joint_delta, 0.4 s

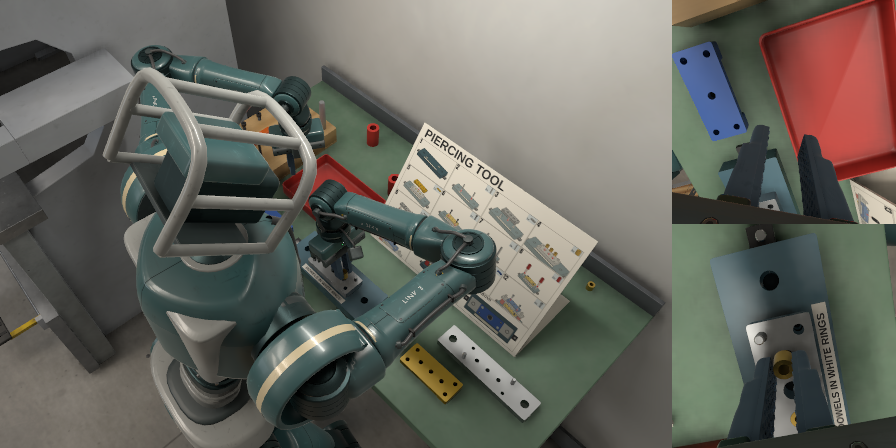R joints 90 0 -103 108 -92 87 12, 290 40 68, 2 -17 -99, -99 -11 0, 14. L joints 96 71 -93 129 -87 91 -56, 346 273 152, 1 0 -100, 91 -41 1, 24. Torso joints 419. Base. Camera -116 -526 1160, 34 49 -80, 80 -59 -2

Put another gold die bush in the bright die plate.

R493496492496492494502486
